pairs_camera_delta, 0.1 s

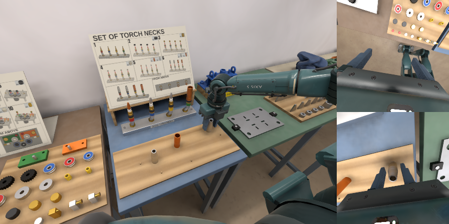R 182 60 655, 0 76 66, 92 -25 29, 41. L -448 169 183, 0 76 65, 91 -27 31, 110. Base. Head -24 41. Camera 1315, 0 -76 -65

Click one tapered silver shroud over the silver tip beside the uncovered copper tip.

R: position x=+0 y=+0 z=+0 grip=-25 | L: position x=+0 y=+0 z=+0 | base forward=+0 left=+0 turn_left=+0.0
